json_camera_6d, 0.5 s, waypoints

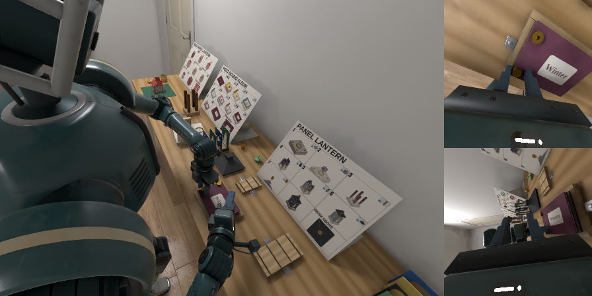R 31 164 644, 22 -47 85, 5 88 47, 36. L -73 160 820, -8 75 66, 66 53 -53, 29. Base. Camera 714, 7 -75 -66
{"right": {"position": [0.031, 0.164, 0.644], "rotation": [0.973, 0.061, -0.221, 0.052, 0.879, 0.474], "gripper": 0.036}, "left": {"position": [-0.073, 0.160, 0.820], "rotation": [0.746, -0.390, 0.540, 0.661, 0.534, -0.528], "gripper": 0.029}, "base": [0.000, 0.000, 0.000]}

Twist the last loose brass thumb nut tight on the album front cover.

{"right": {"position": [0.030, 0.165, 0.644], "rotation": [0.973, 0.061, -0.221, 0.053, 0.879, 0.474], "gripper": 0.036}, "left": {"position": [-0.073, 0.160, 0.819], "rotation": [-0.016, -0.664, 0.748, 0.997, 0.051, 0.066], "gripper": 0.029}, "base": [0.000, 0.000, 0.000]}
